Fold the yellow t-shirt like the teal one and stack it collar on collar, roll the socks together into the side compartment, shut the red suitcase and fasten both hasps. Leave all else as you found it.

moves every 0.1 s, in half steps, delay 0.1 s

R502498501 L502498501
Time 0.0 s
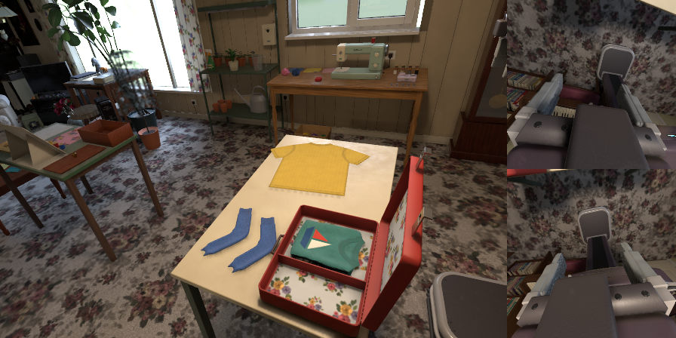C533 R662562438500600499538501593094e717468458 L630577361500600500537500593094e678470372

R494500511 L492498505
R482502527501500503500 L474496512501500503500
R467504543502500505500 L457496518501500504500
R457502553502500505500 L447494523502500505500
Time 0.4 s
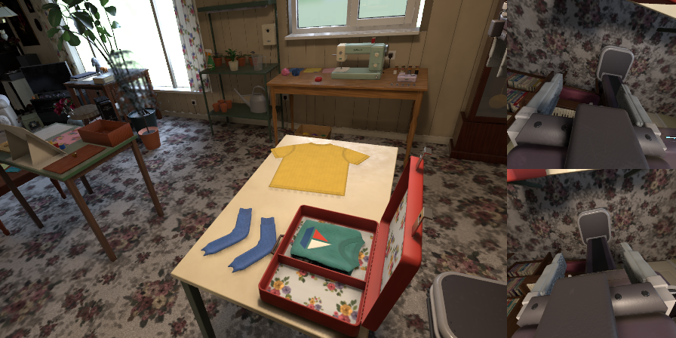C533 R659562442499600500538501593094e716469458 L627577362499600500537500593094e676471372

R451504559502500505500 L439494527502500505500
R446504566504500508500 L434494529504500508500
R444504571504500508500 L429494532504500508500
R441504574504500508500 L424492532504500508500
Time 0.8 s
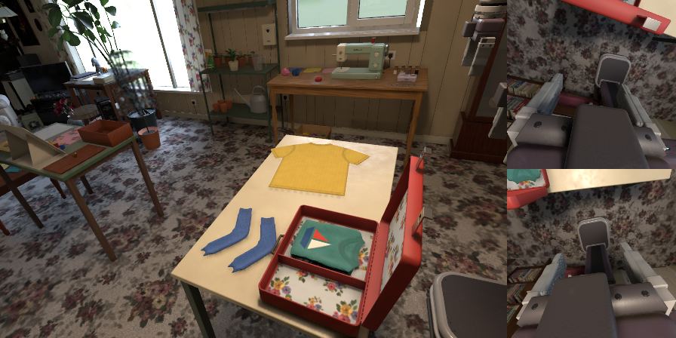C533 R648563454495600501538501593094e711470460 L613576368495600502537500593094e669473373

R438504577505500508500 L422490533504500508500
R435504581505500508500 L419490535503500510500
R435504581505500508500 L419492535503500510500
R437506579505500510500 L419492535503500510500
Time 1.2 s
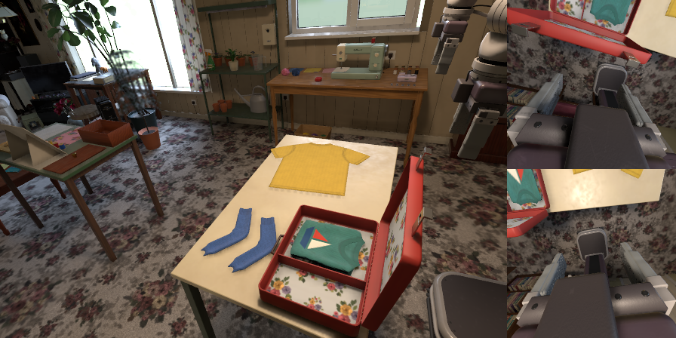C533 R634565470490599503538500593094e701473464 L596574375490599504537500593094e660477374

R440504576505500510500 L422492533504500508500
R444504573504500508500 L427490531504500508500
R446502568504500508500 L432490529503500510500
R450502561504500508500 L439492527503500510500
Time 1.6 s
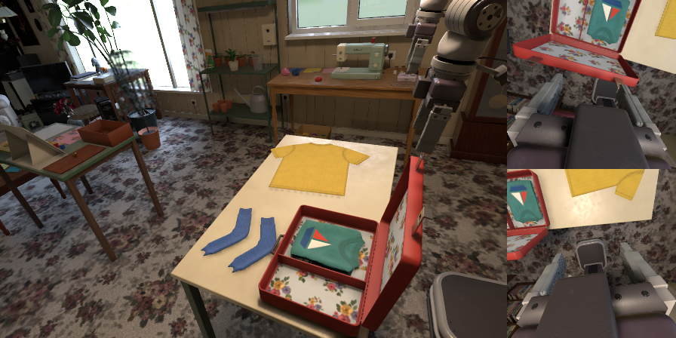C533 R621566485485599505537501593094e692478470 L580573381486599506537500593094e650482377

R459502553504500506500 L447494523504502508500
R467502545504500506500 L457494518
R476500530 L471494511501500504500
R491498514
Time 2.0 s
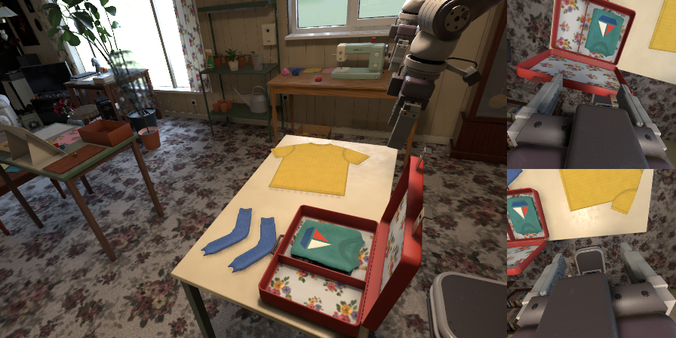C533 R612567495482598507537500593094e686483475 L569572386482598507538500593094e643487378

L500498500501500503500
hold
hold
L504498501
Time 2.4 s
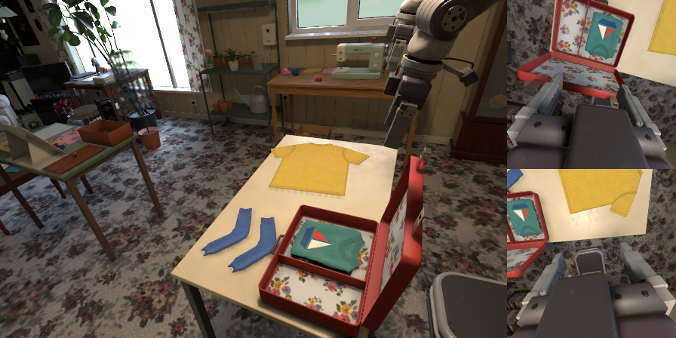C533 R611566496481598508537500593094e685483476 L568572386481598508538500593094e642488379

R502500501
hold
hold
R506498500500500500460 L504498501500500500460
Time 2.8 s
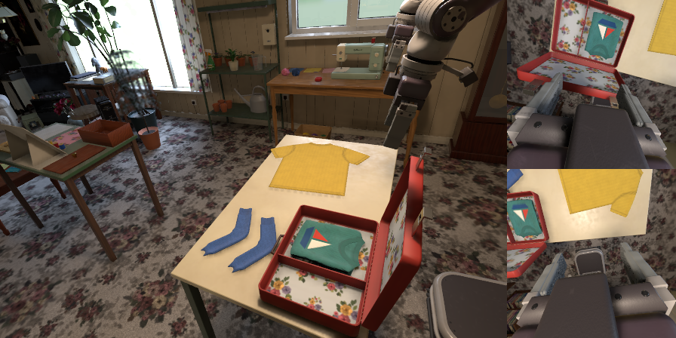C533 R611567496481598508537500593094e685483476 L568572386481598508538500593094e643488379

R511500500500494500500 L511500506500506500460
R516504497500486500500 L517502512498514499460
R520506497501480498500 L522504516496518499488
R522506497501480496500 L525504520496520499500
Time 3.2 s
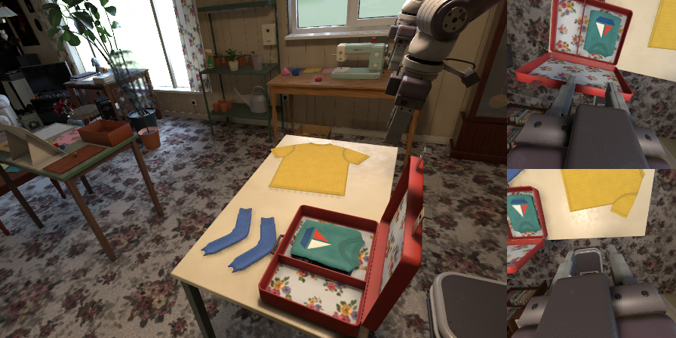C533 R613567496481598507531500595054e686483476 L570572387482598508543501590044e643487379

R525510496501478496500 L527504520498522499500
R527510495501474496500 L530506522498524499500
R529510496501472496500 L532506524496526499500
R532510495501470496500 L533506527496528499500
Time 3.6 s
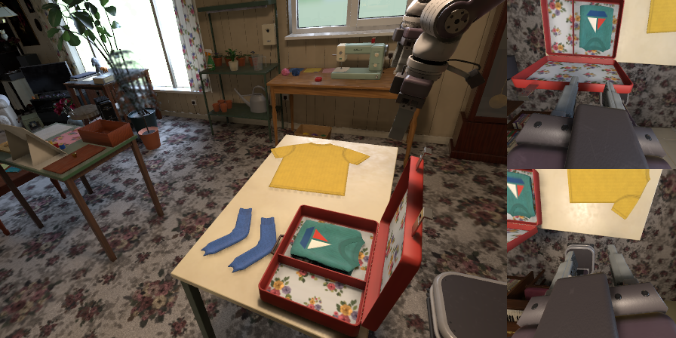C533 R619570495483598505512497599054e688481476 L576574392484598509560503580044e646485381

R532512495501470496500 L535508527497530497500
R534514493502468494500 L537508528497532497500
R534514493502466494500 L538510529494532498500
R536514494501464496500 L540510531494534498500
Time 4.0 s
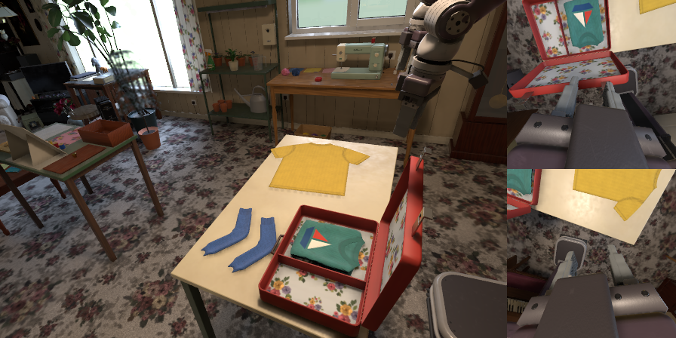C533 R624572494485599503491496600054e690480476 L582576398487599509574503567044e648484383

R538514495501464496500 L540508531497534497500
R538514495502464494500 L540508531497536497500
R536514494502464494500 L540510530496536499500
R537514492502464494500 L540510531494536498500
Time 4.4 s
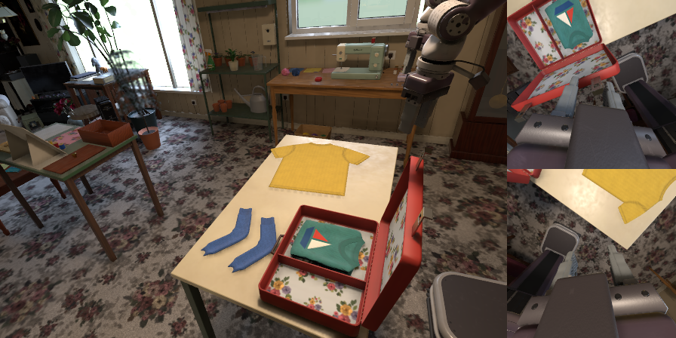C533 R632576493488599500462495593054e693479476 L590579405491599508590504543044e651483387

R539514493502462494500 L542510532495534496500
R538514495502462494500 L540510531495534496500
R536514494502464494500 L540510530496534499500
R537516492502466494500 L538510529496534499500
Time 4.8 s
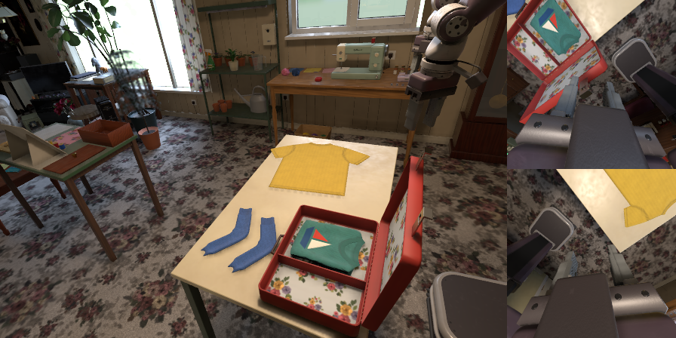C533 R639579492491600499441495581054e695478476 L597581411495600506597504522044e653483390

R536514494502466494500 L538510529497534497500
R534512495502466494500 L535508527497532497500
R532512495501468496500 L534508525496530499500
R530512494501470496500 L534508523496528499500
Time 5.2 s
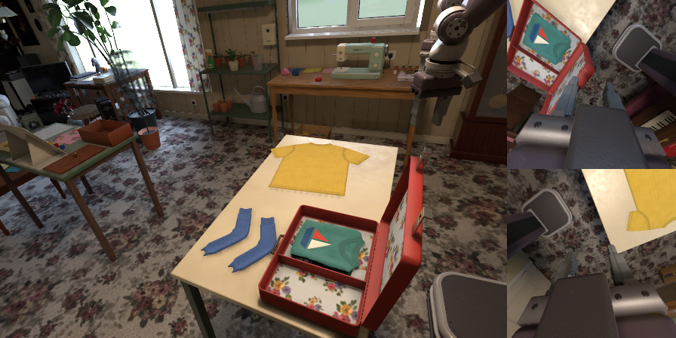C533 R646583491495600499421497562054e697477475 L605584418498600504600503495044e655482394

R530510494501472496500 L532508522496528499500
R527510495501474496500 L529506521497526497500
R527510497501476496500 L527506520499524497500
R522508497501478496500 L524506517498520499500
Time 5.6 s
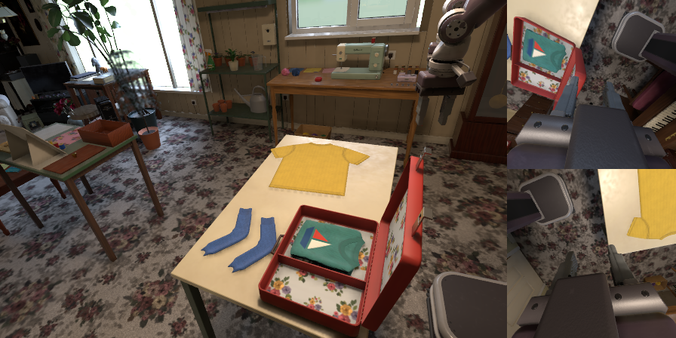C533 R652585490498600499411498545054e698477475 L611585423500600502597501476044e657482397

R520506497501482496500 L522504515498518499500
R518504496501484498500 L519504511498516499500
R512502496500490500500 L512502507
L506500502
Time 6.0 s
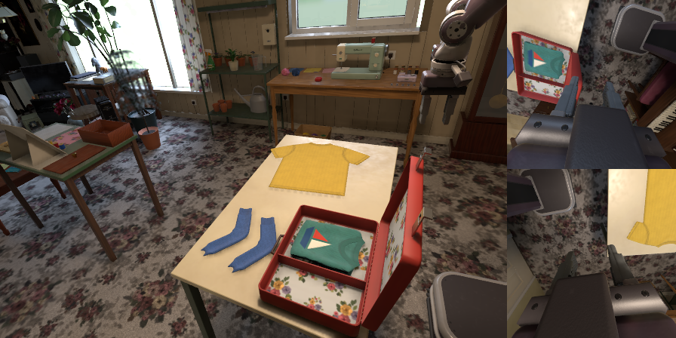C533 R655586489499600500406499535054e699477475 L614587425500600500594500466044e658482399

L502498501500500500500
hold
hold
hold
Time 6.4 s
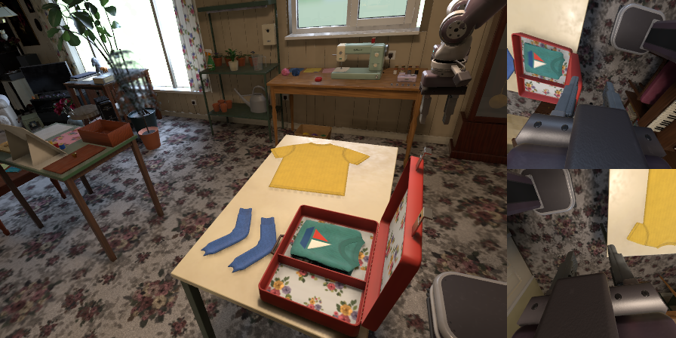C533 R655587489499600500406500534054e699477475 L614586426500600500594500466044e658483399

L503498497
R503498497 L503496497
hold
L503498499
hold
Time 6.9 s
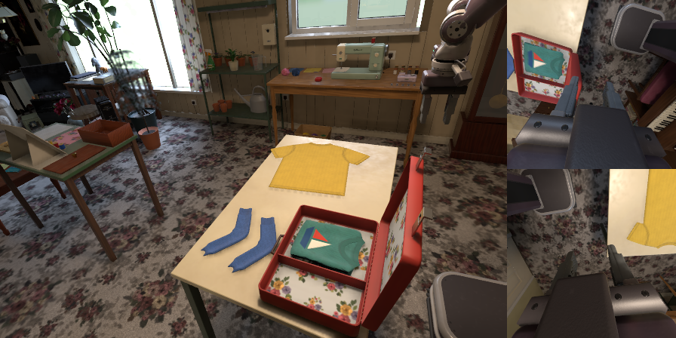C533 R655587489499600500406500535054e699477475 L615586425500600500594500466044e658482399

hold
B502499500
B508496500
B517493500
B527489500
B536485500
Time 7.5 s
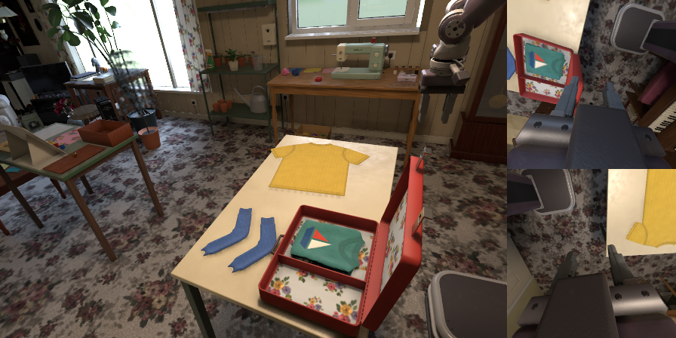C533 R653586492499600500406499535054e694477480 L612586428500600500594501466044e653482404

B544480500
B550478500
B556476499
B560474499
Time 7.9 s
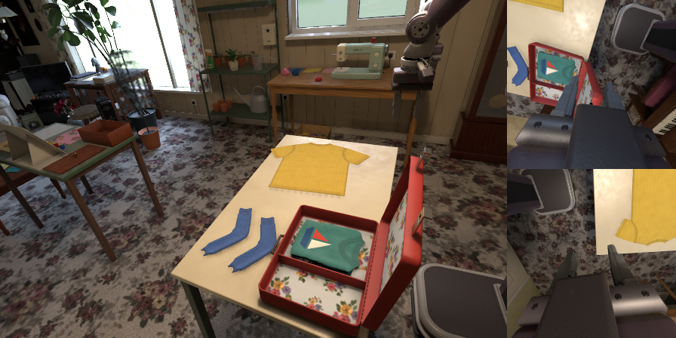C533 R637586507499600500406499535054e679477496 L597586443500600500594500466044e638482420

B562472500
B564472500
B565472500
B564472499
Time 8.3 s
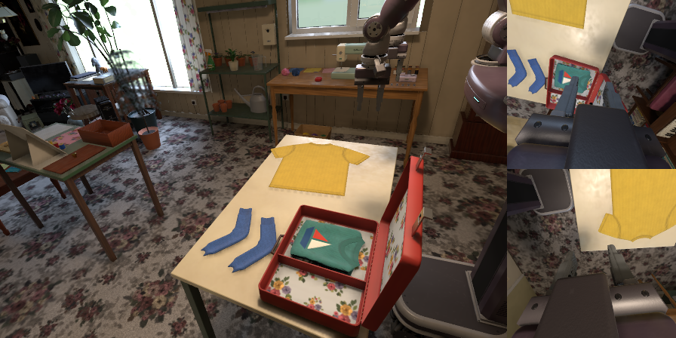C533 R620586525499600500406499535054e664477511 L579586461500600500594500466044e623482436

B561473499
B557475500
B552478500
B545480500
